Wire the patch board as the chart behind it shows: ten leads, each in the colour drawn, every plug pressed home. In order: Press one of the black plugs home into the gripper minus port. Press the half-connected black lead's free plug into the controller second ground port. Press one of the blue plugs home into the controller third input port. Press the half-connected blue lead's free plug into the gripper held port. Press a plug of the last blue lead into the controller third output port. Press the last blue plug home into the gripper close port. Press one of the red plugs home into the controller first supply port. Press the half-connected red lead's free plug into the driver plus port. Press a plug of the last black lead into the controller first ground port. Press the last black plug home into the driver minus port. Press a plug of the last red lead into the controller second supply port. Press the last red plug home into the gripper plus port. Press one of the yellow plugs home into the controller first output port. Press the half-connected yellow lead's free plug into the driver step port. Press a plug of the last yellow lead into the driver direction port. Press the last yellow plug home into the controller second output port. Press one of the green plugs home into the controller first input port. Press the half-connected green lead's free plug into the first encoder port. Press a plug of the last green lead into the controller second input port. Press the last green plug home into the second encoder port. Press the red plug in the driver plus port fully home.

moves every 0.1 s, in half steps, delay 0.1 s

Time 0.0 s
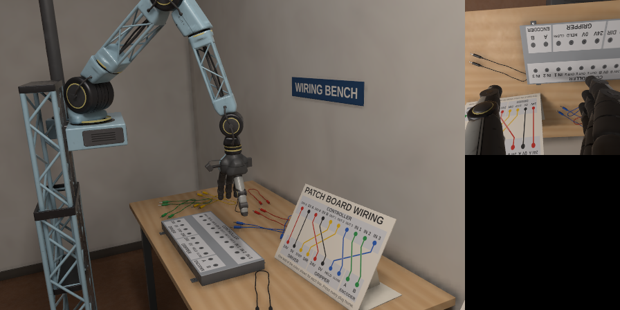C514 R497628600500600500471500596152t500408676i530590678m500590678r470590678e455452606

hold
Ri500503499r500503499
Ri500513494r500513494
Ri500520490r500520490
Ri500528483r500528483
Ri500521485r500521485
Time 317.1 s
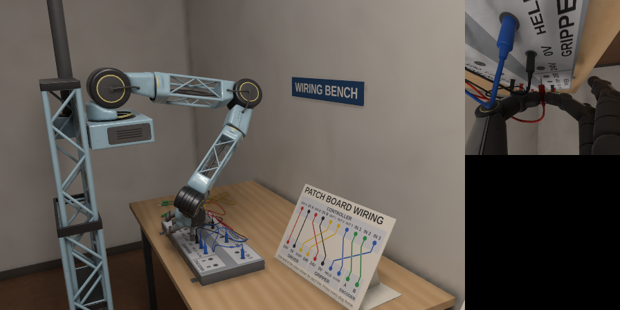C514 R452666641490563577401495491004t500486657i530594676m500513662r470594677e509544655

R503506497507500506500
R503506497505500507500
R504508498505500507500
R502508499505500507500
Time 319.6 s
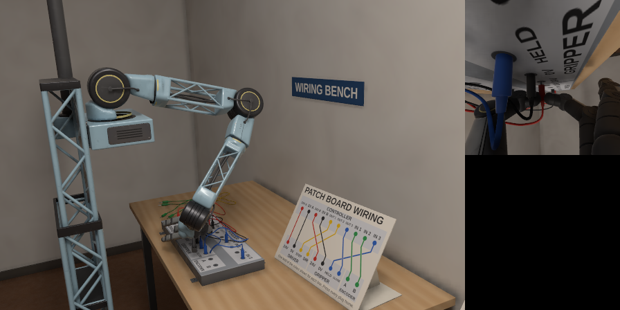C514 R452673640486557581401490490006t500484658i530614666m500513659r470613666e510552649

R497502508502502488500i500505495
R498502510501502487500t500497500
R497502508502500488500t500505500m500497500
R500502504t500506500m500496500
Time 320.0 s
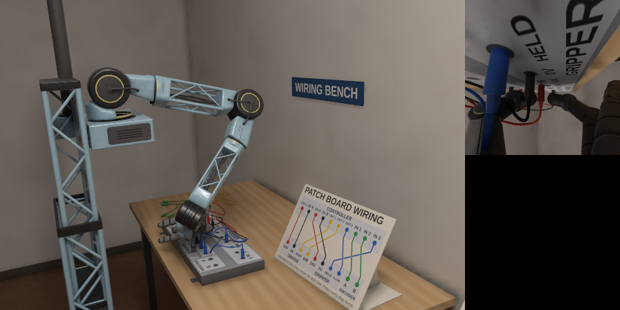C514 R452673642491557581400497491018t500478657i530621660m500519660r470623658e510553649

Rt500506500m500496500
R500502500t500504500m500496500
R500504500t500498500m500496500
R500506500t500504497i500503497m500491496r500500499
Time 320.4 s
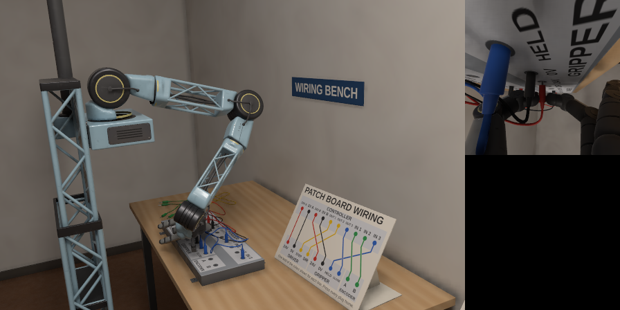C514 R452674642492557582400500490009t500483658i530620661m500515660r470623659e510553649

R500510500t500512493i500500499m500481489r500497503
R500512500t500519489i500496503m500473481r500494505
R500514500i500495504r500493506
R500516500i500495503m500474483r500492506
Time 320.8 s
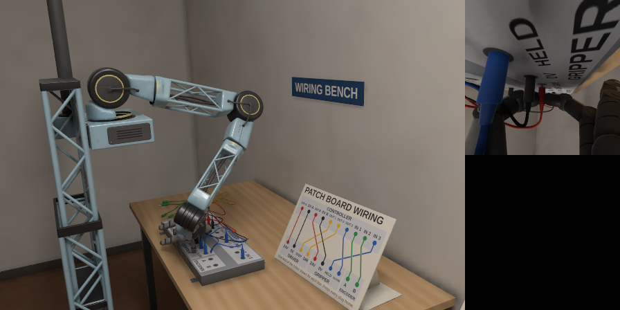C514 R452675642492557582400500490005t500484656i530614666m500512658r470618663e510555648

R500518500i500497502r500493505
R500516500i500498501r500495503
R499516498
R499518498
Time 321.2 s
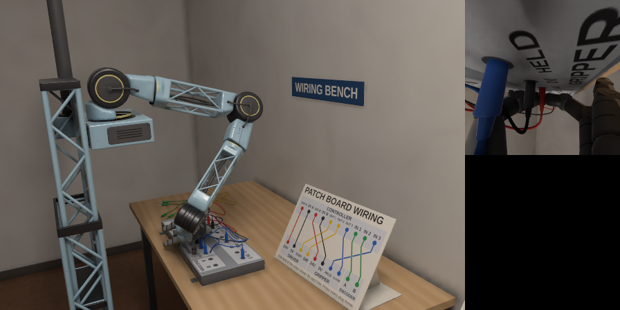C514 R452677643492557581400500490005t500484656i530606672m500513658r470607671e509555648

R499520498
R500500500500500500500i500504497r500505497
hold
hold
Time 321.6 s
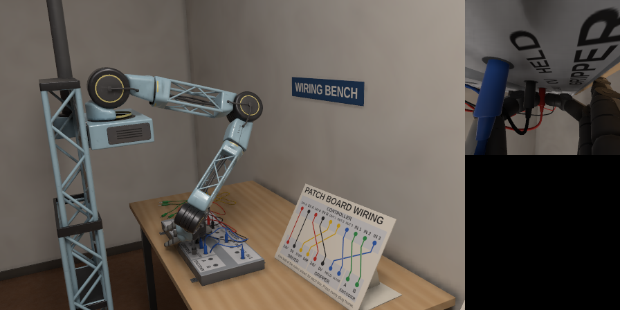C514 R452676642492559581401501490005t500484656i530603673m500513659r470603673e509554649

hold
R500502500503500501500
hold
R500500500500500500500
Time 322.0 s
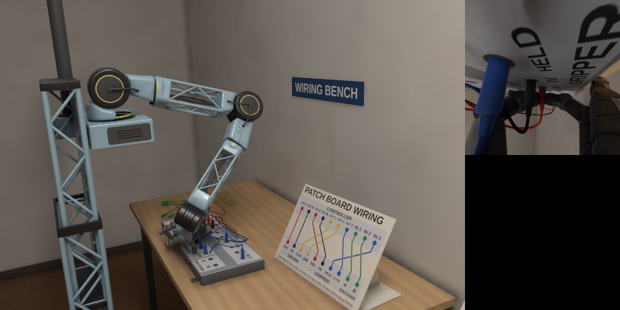C514 R452676642492558581401500490005t500484656i530602674m500513659r470608670e509555649

hold
hold
hold
Rt500517490i500503498m500473482
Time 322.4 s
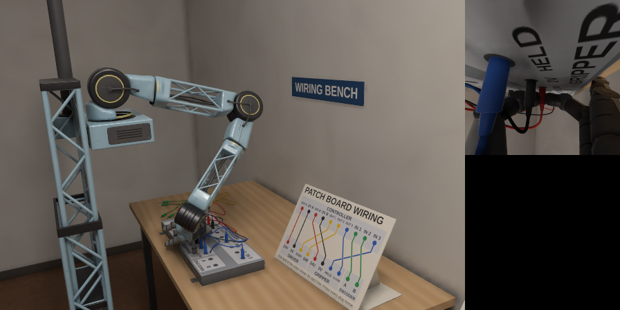C514 R452676642492558581401500490005t500484656i530602674m500513659r470608670e509554649

Rt500514492m500477485r500502498
R497502499503502501500t500506497i500512492m500490494r500509493
Rt500497501i500521485m500502500r500510492
R498502501503500501500t500495501i500519486m500506501r500512491
Rt500495501i500512491m500506501r500508494
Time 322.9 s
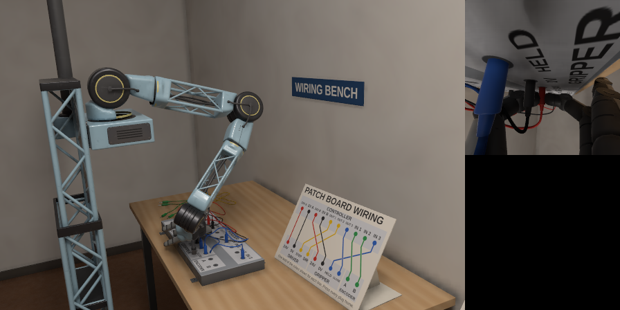C514 R452676642492558581400500490008t500483657i530613667m500514659r470611668e509555648

R500502500t500496501m500506501r500507495
Ri500505496m500502501r500505496
Rt500499500i500505496r500505496
Rt500501500i500505496m500499500r500506494
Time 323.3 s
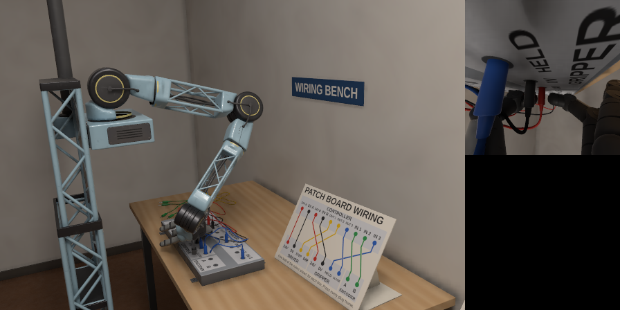C514 R452676642492558581401500490017t500479658i530620661m500520660r470618663e509555648

Rr500505495
R500490491r500504496
R502474480r500503497
R514448468491500504500i500502498r500503497
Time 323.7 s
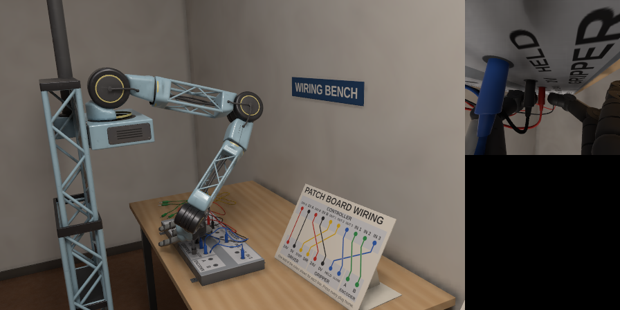C514 R452675641492558581400500490016t500479658i530623659m500519660r470620661e510554647

R530422459477500508500
R541408465471500513500r500503497
R543408479471500515500r500503497e481366578
R546410491474500516500i500503497r500503497
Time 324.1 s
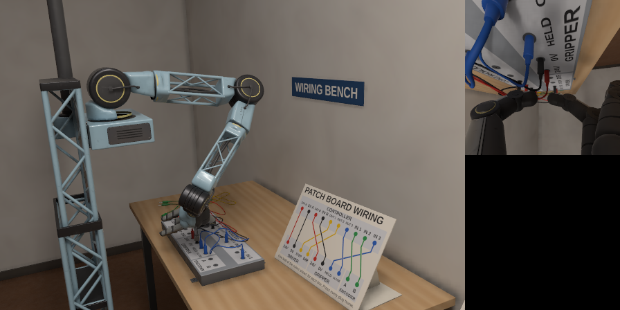C514 R457661634489567573401494491016t500479658i530623659m500519660r470618663e511536654

R547414512475506517500r500503497
R552422539475516522500r500505496e438362592
R553430558474522525500e421366595
R539448570474520520500r500505496e412382593
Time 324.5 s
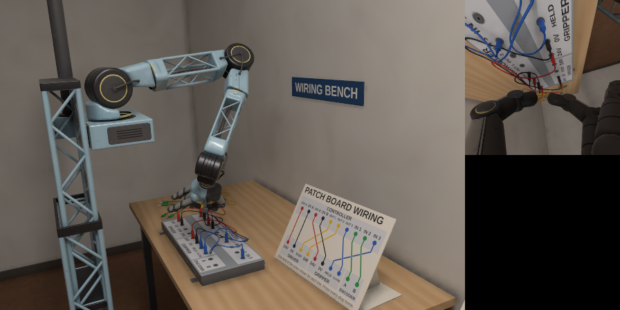C514 R467644635483578561402479499016t500479658i530622659m500519660r470616664e502508671

R523472577472516512500r500505496e413390571
R510488578470514506500r500504496e417390549
R510490578469514505500e411400547
R510488578467514505500r500504496
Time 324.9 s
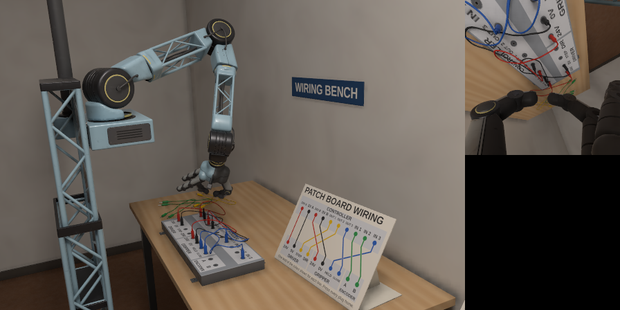C514 R473637651481586547406470517016t500479658i530622659m500519660r470622660e485484686

R509490581467514505500
R497492580470514502500e408438540
R487494571475514498500e424440522
R483494566476514495500
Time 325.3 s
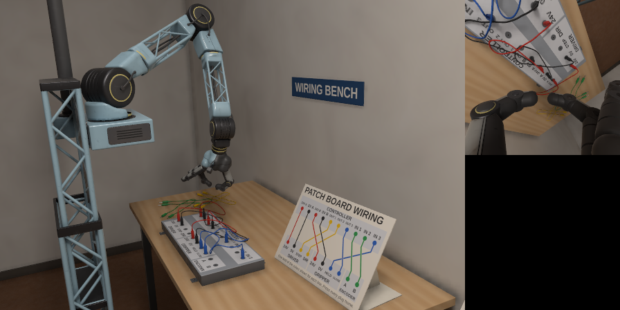C514 R474635667481594528410472534016t500479658i530622659m500519660r470621660e464469697

R482494569476514495500r500505496
R479494572476512495500
R479494568476514495500r500503497
R480496563479518496500
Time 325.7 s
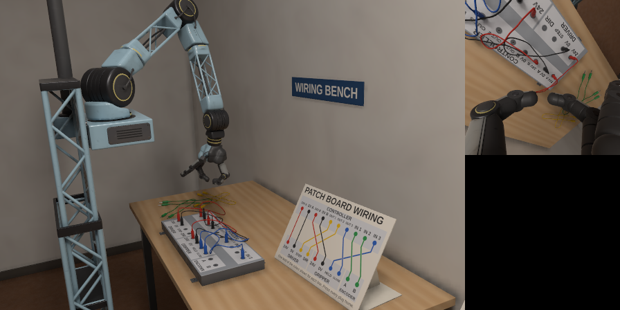C514 R470634681486598513414481547016t500479658i530622659m500519660r470624657e447460704

R477496562482520495500
R475496563484520494500e411502536
R473496559484520494500
R476498561486524497500
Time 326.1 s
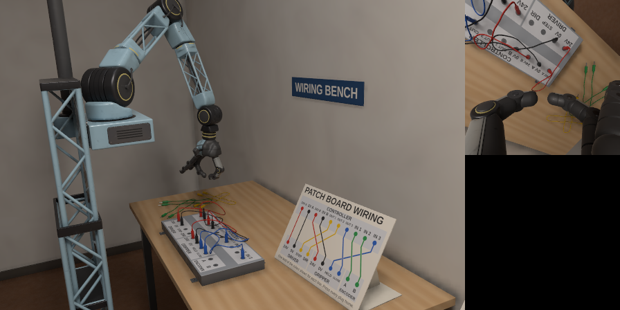C514 R465633696491600500422493562016t500479658i530622659m500519660r470625656e425459713

R480498563487528499500r500499501
R482498564487530501500
R480498570488532503500
R478498579489538505500
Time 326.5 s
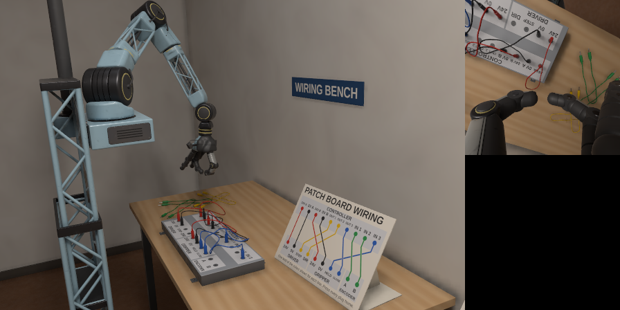C514 R461632709490599492436499577016t500479658i530622659m500519660r470625657e408465720

R478500590491546508500
R479502598495552513500e496532515
R482504599499556518500
R485504602503558523500
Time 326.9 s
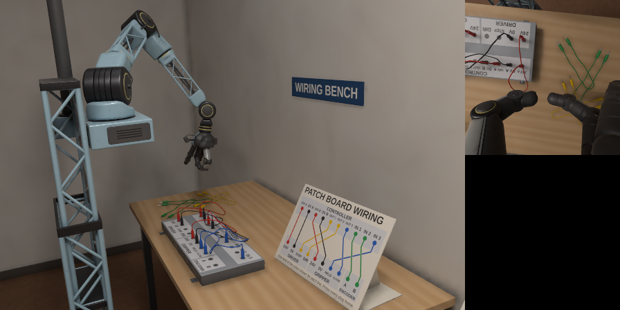C514 R457632726482598491461502592016t500479658i530622659m500519660r470624657e402472724

R485504607507558525500
R487508610510558528500
R490510613513556529500
R495512613516556532500
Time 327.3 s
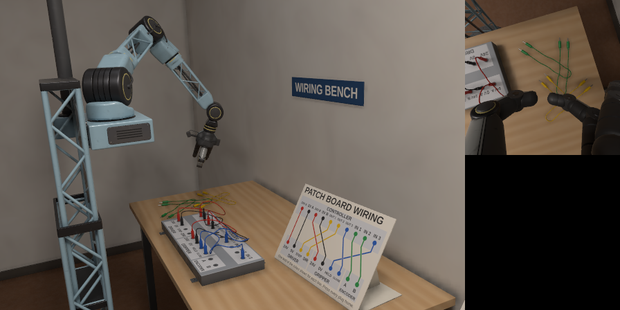C514 R453633749464593504502496600016t500479658i530622659m500519660r470624657e410478726

R494512618518556531500
R496516622522556530500
R497526619524554529500
R498554597523548523500
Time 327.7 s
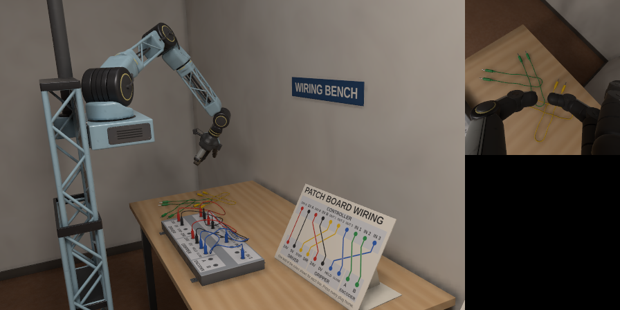C514 R451635775452582530541491591016t500479658i530622659m500519660r470624657e423485726

R499584572521538517500
R499612544516526511500e542606510
R501624523511516504500e531616511
R501624508507510501500e527614506
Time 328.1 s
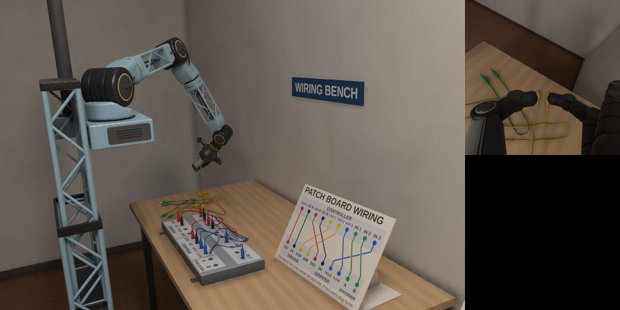C514 R451651792452571552564489576016t500479658i530622659m500519660r470624657e434503727

R503610503e526602500
R504592500504506500500
R504572498
R501548497
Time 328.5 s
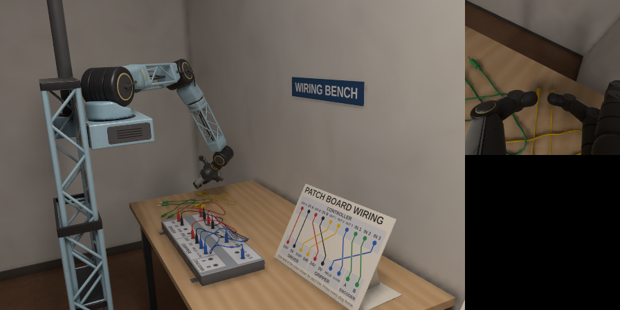C514 R451676794453568556568488572016t500479658i530622659m500519660r470624657e439528727

R504528498
R504514498
hold
hold
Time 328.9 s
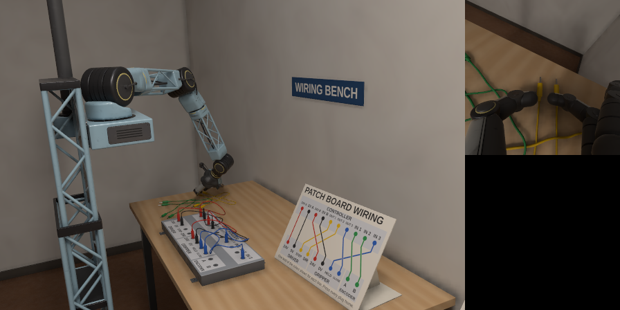C514 R451682794454568557568487572016t500479658i530622659m500519660r470624657e440532727

hold
hold
R498500501
R495500504
R492500506
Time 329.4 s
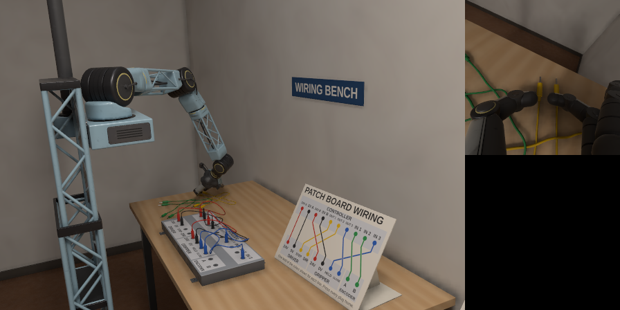C514 R451682794454568557568487572016t500479658i530622659m500519660r470624657e440532727

R492500506
R492502506
R492502508502498499500
R492504506
